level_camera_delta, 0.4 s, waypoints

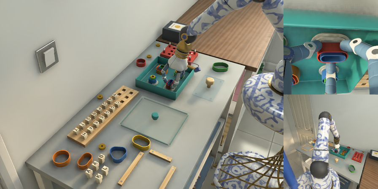R 152 828 1095, -20 98 -2, -79 -17 -59, 35, tips 0 -25 146, 22 13 146, -22 13 146. Base. Camera 864, 1 64 77, 100 -2 0

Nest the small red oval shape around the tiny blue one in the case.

R500501500500500500503t500498500i501501500m498501500 B500500500
